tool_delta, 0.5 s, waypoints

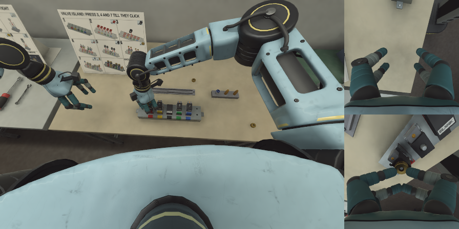R -124 480 249, -12 99 -9, 64 0 -77, 14, tips 19 -15 108, 19 15 108, -19 6 108, -19 -6 108. L -349 407 245, 22 98 2, 7 0 -100, 58, tips 19 37 131, 19 -37 131, -19 -36 131, -19 37 131. Base. Camera 572, 0 92 40, 100 0 0

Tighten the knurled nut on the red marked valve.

R513480501520500630486t500503499i500495498m500497498r500504497 L500500500500500500501t500500500i500500500m500500500r500500500 B500500500
